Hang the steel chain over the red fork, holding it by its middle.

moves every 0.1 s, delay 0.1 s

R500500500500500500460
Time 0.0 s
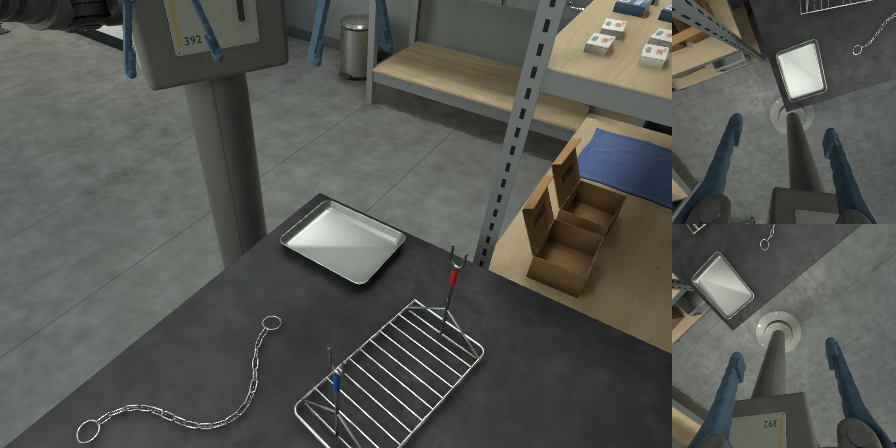C541 R436582442500600500410500456124e362535407 L508585459500600500410500456124e569543511

R501502496500502500460
R502506489500505500460
R505513478500509499500
R507519466500514499500
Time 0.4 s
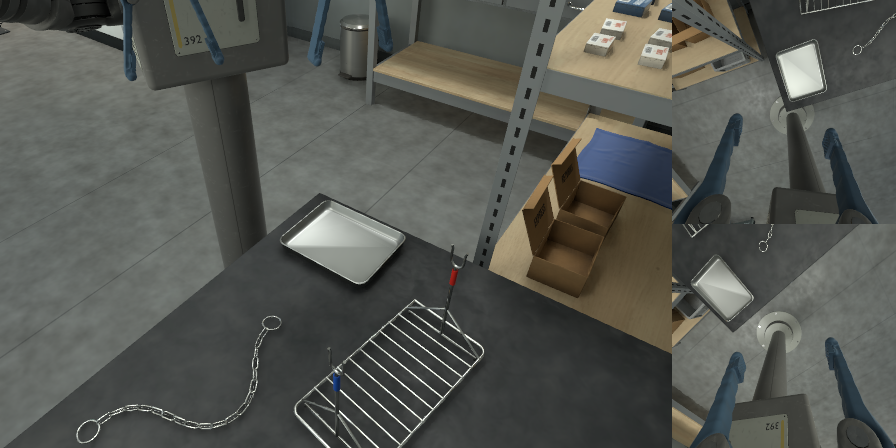C541 R437583440500600500409500459117e362536407 L508585459500600500410500456124e569543511

R509525456500518499460
R510528449500521499460
R511531445500522499460
R512532443499523498460
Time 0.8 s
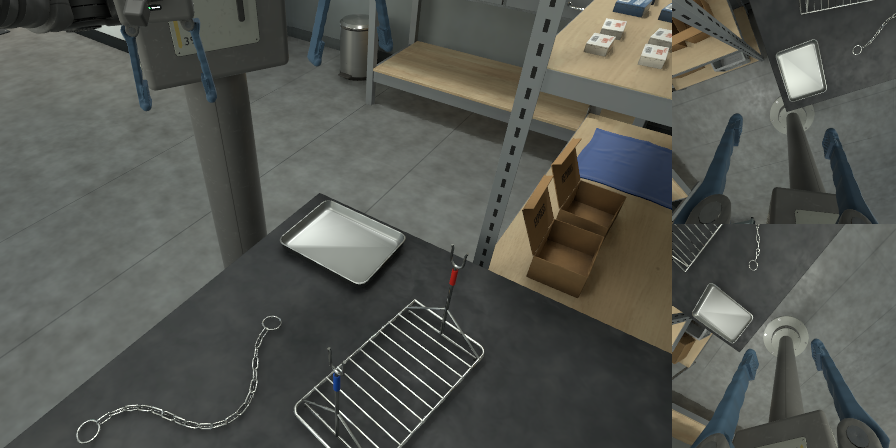C541 R440591426501600501402501479079e360541406 L508585459500600500410500456124e569543511

R512533443499524498466
R512532442499524498500
R512532442499524499500
R512533442499524499500
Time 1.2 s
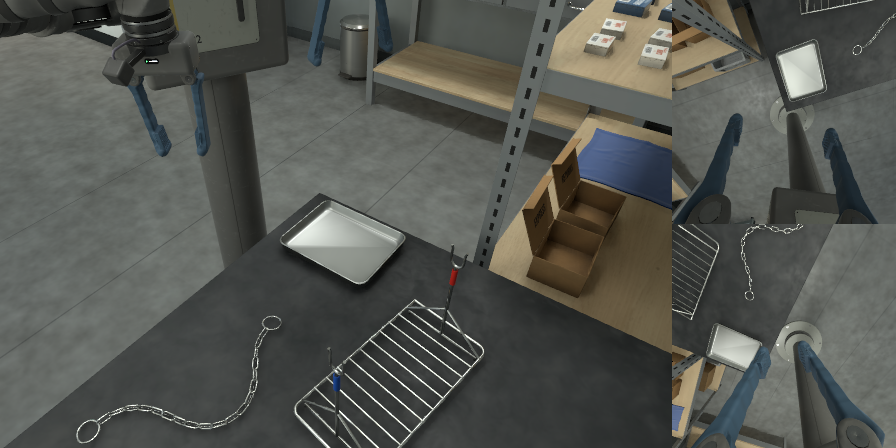C541 R444602407503600501400503506043e359548404 L508585459500600500410500456124e569543511

R512533442498524498500
R511533443498524498500
R512533443498524498500
R512534444498524499500e518524494
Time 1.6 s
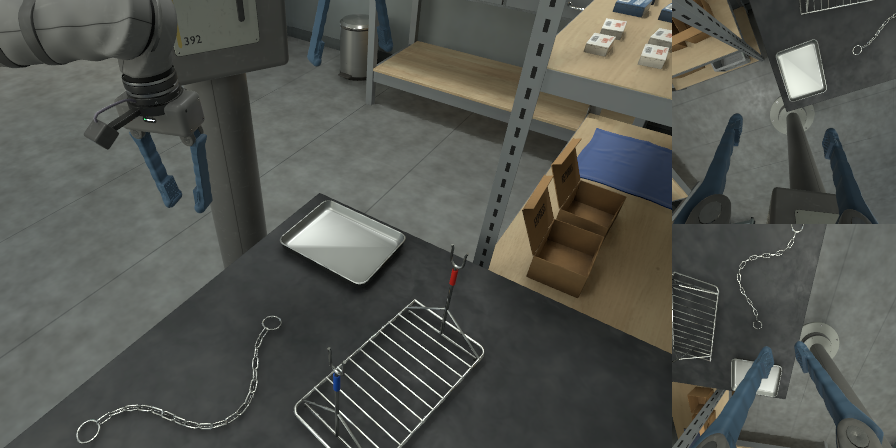C541 R448612388504600500406504533034e362555402 L508585459500600500410500456124e569543511

R512535445498524499500
R512535445498524499500
R511536446498524498500
R511537447498524498500
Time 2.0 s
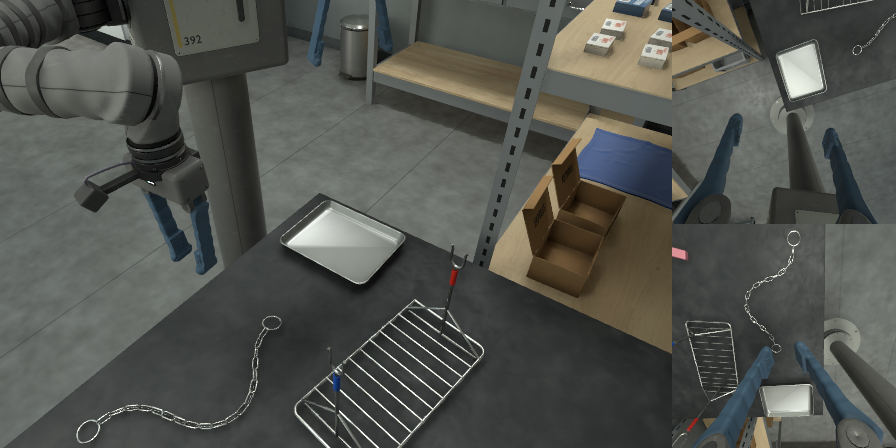C541 R452624369504600498418505557034e369562400 L508585459500600500410500456124e569543511

R511538448498524498500
R511539450497524499500
R511540452497524499500
R510542455497524499500
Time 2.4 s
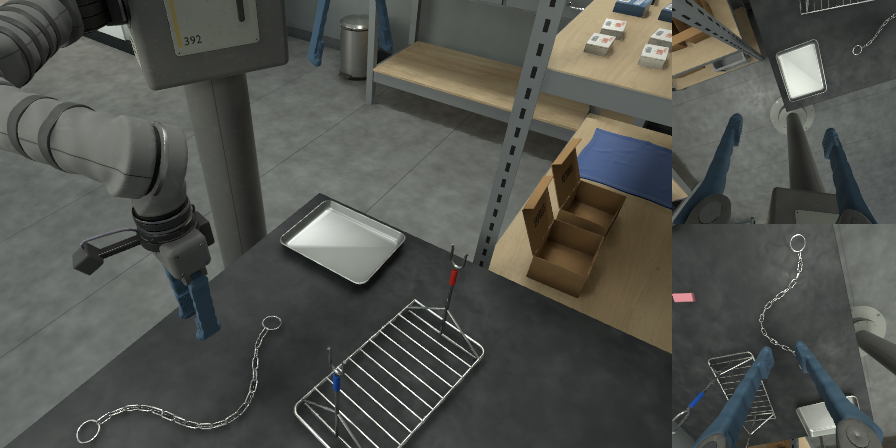C541 R455637352504600495437506577034e379569399 L508585459500600500410500456124e569543511

R509543459497523499500
R508544465497521499500
R506541475498518499500
R504534485498513499500
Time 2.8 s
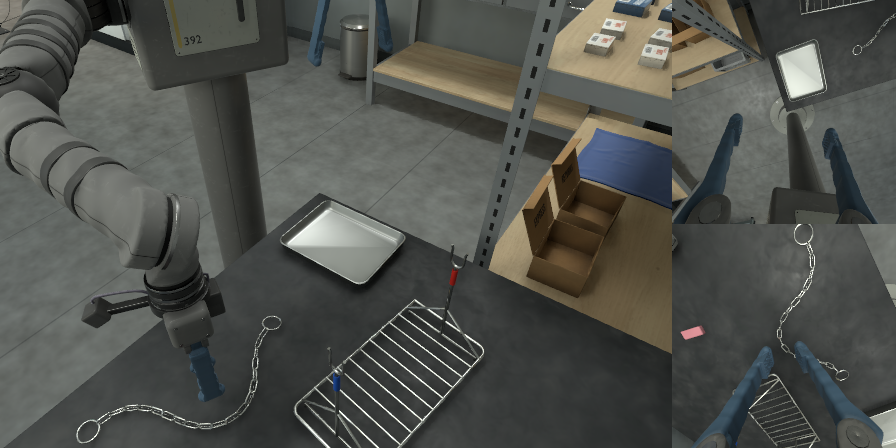C541 R457651339503600493459508591034e393577401 L508585459500600500410500456124e569543511

R503523493498508500500
hold
hold
hold
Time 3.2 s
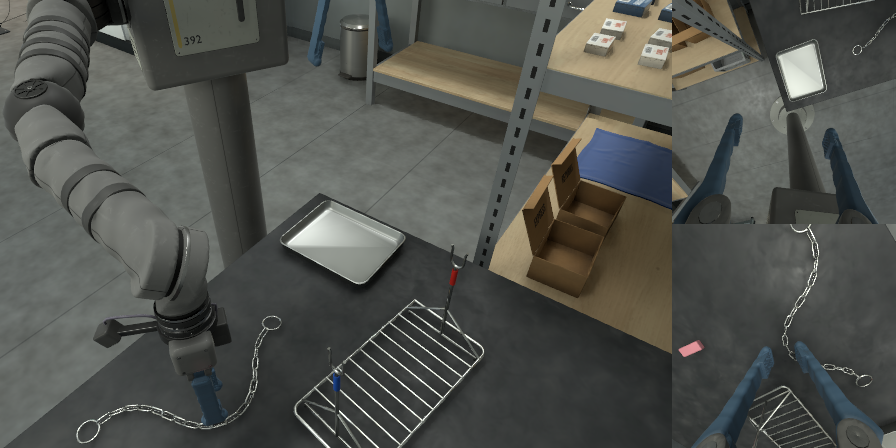C541 R458658337503600491467509594034e400582403 L508585459500600500410500456124e569543511

hold
R500502500
R500508499
R500516499
R500525499
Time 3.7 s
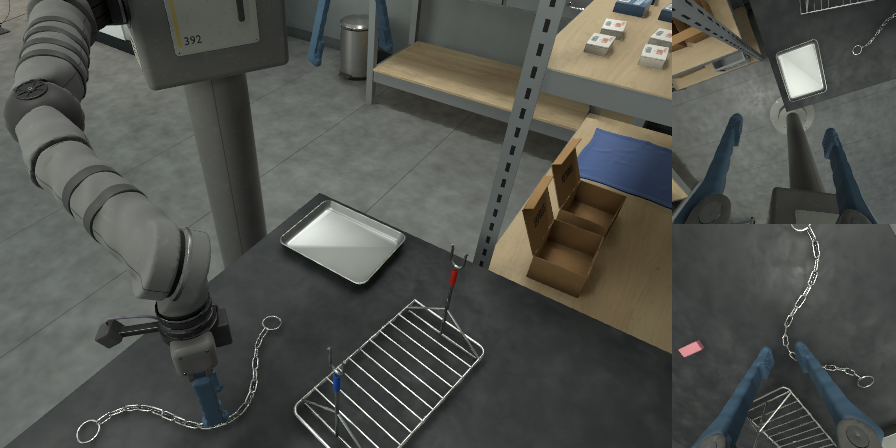C541 R458659336503600491467510594034e400583403 L508585459500600500410500456124e569543511

R500530499
R500529499
R500525499
R499516498
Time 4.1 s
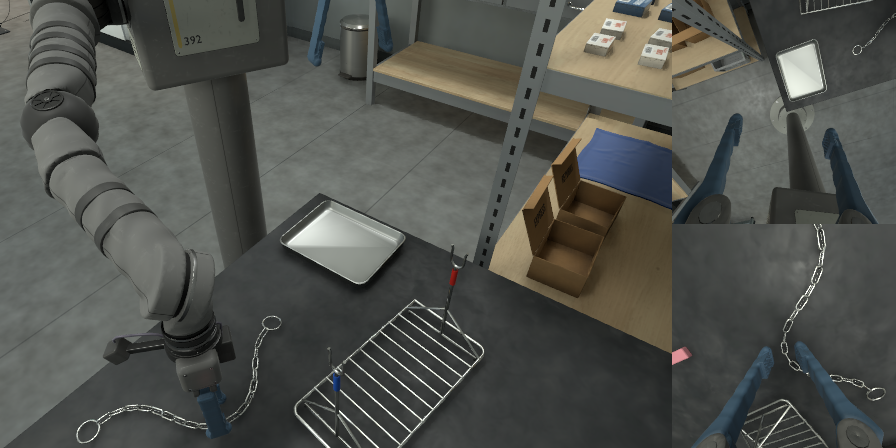C541 R458668336503600491467509594034e403588404 L508585459500600500410500456124e569543511

hold
R500503499
hold
hold
R500501500500500500466
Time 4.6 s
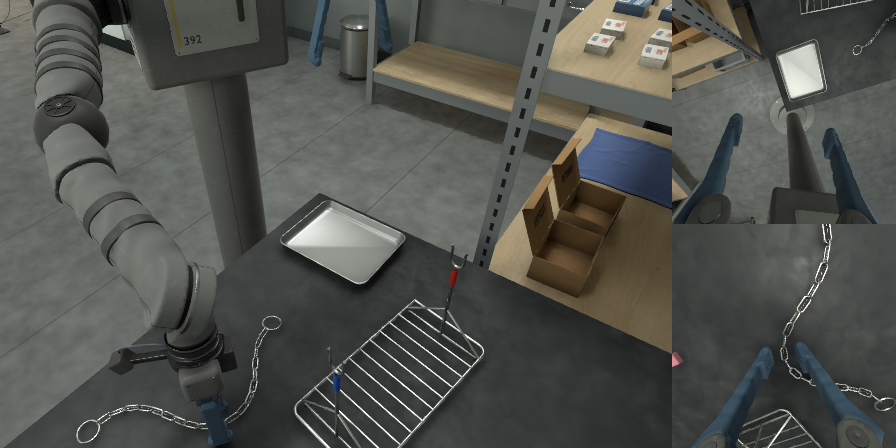C541 R458672336503600491467509594034e405590406 L508585459500600500410500456124e569543511

hold
hold
hold
hold
hold
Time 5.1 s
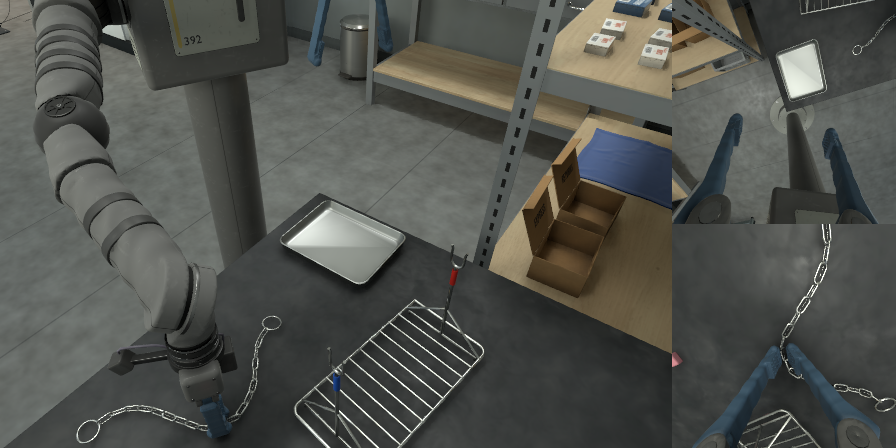C541 R458672336503600491467509594009e405590406 L508585459500600500410500456124e569543511

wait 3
R500496500
R500491500
R500484499499499499500
R500477499
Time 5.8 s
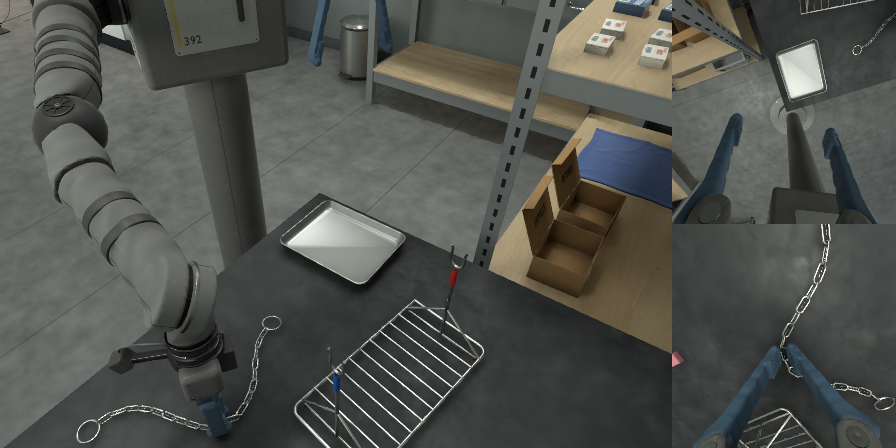C541 R458671336503600491467510594009e405589405 L508585459500600500410500456124e569543511

R500468500498498499500
R500460500498498499500
R500451500498497499500e478478492
R500445500498496499500
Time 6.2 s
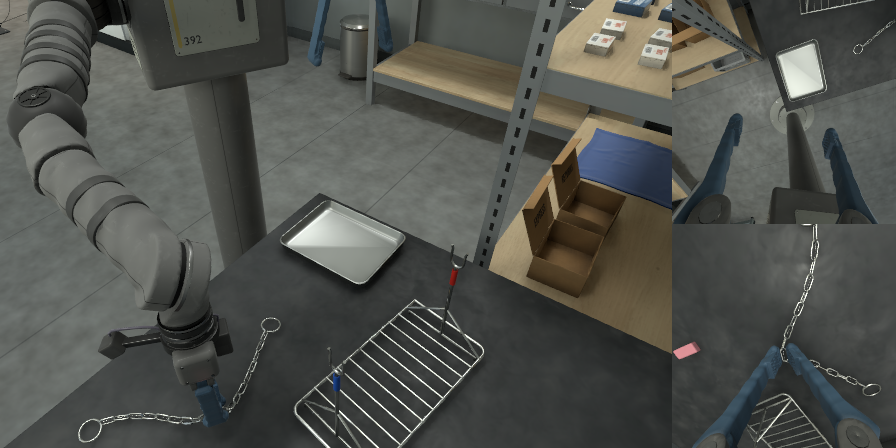C541 R458662336504599488466512593009e398584403 L508585459500600500410500456124e569543511

R500438500497496499500
R501434500497496499500
R502433501497496498500
R504434502497496498500
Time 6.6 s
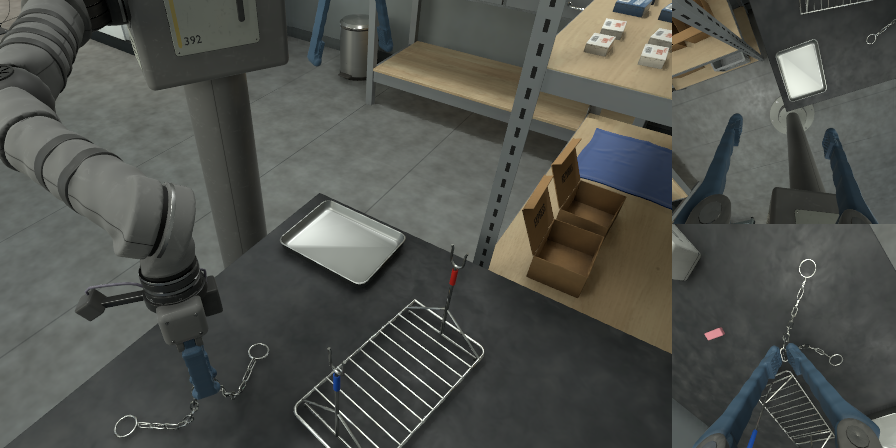C541 R458642335506599485462516591009e392575400 L508585459500600500410500456124e569543511

R508436505496495498500
R513438508495495498500
R519444512495495498500
R526450515495495498500
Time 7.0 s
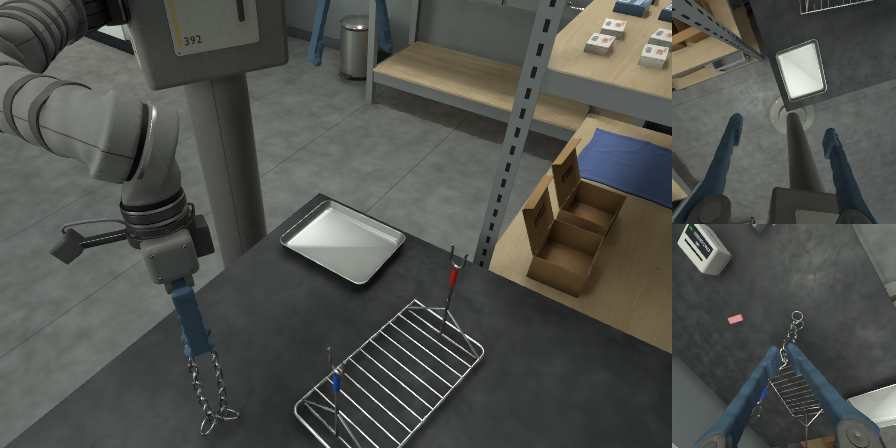C541 R461620337509598481458521588009e388563400 L508585459500600500410500456124e569543511

R533459519495494497500
R539467523495494497500e514488503
R544475527495493497500
R549482529495493496500
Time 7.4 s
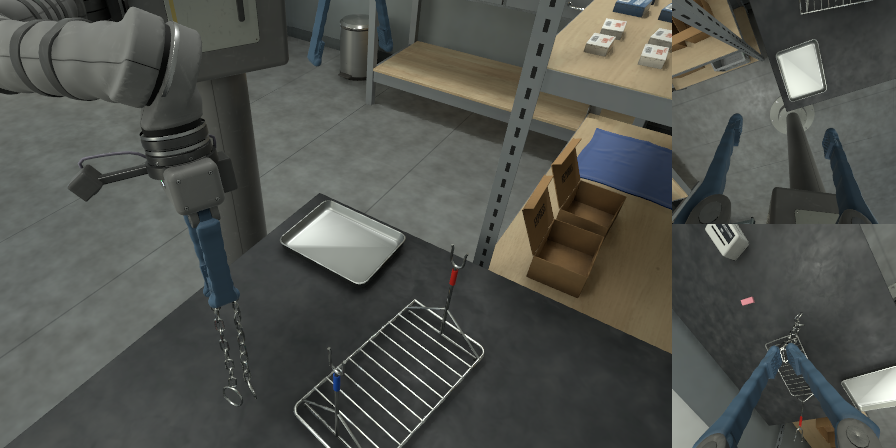C541 R470606342514596476453528584009e391556401 L508585459500600500410500456124e569543511

R552489531494494496500
R553494531494494496500
R554497532495494496500
R553499532495494496500
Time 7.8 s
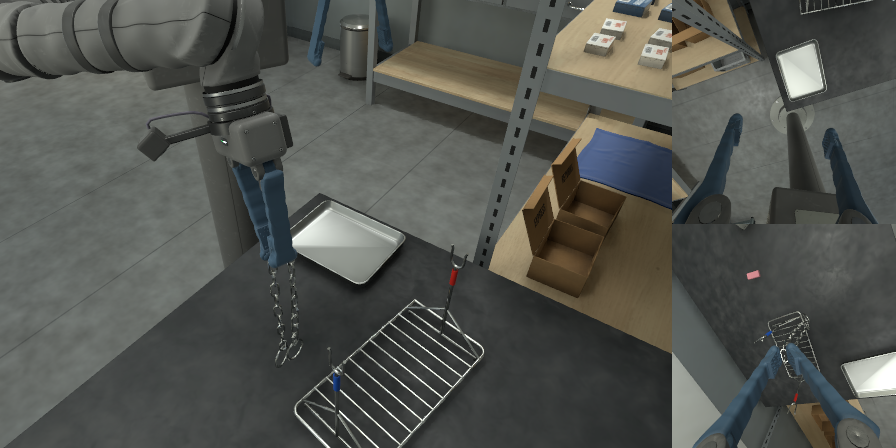C541 R487601352519594471448535578009e398555402 L508585459500600500410500456124e569543511

R553499532495494496500
R554500533495494496500e533506510
R554500533495494496500e535506512
R554500532495494496500e535506513
